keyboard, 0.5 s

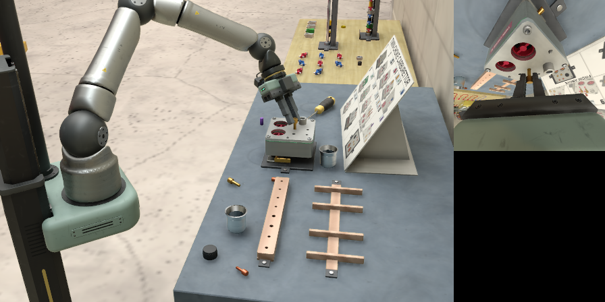R 163 630 1373, 36 81 -47, 79 0 61, 13. Base. Camera 746, -2 47 88, 100 4 0

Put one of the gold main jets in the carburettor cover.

> f13 w1 z15
